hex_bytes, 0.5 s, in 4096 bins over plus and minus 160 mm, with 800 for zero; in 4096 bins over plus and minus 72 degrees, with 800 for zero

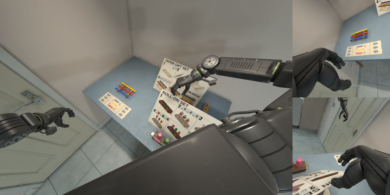R 183 440 338, -14 97 -19, -99 -15 -1, 40, tips 12 13 105, 20 65 105, 5 66 105, -9 34 56, -18 33 50. L -365 439 177, 0 100 0, 5 0 -100, 36, tips 13 -15 104, 20 -63 105, 6 -63 105, -8 -34 55, -18 -32 50. Base. Camera 759, 0 82 58, 100 0 0

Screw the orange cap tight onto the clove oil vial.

7502CB9DB8A775E6F18238008008008008008008008008008008008008008008008008008008008008008ED800800800800800800800800800800800800800800800800800800
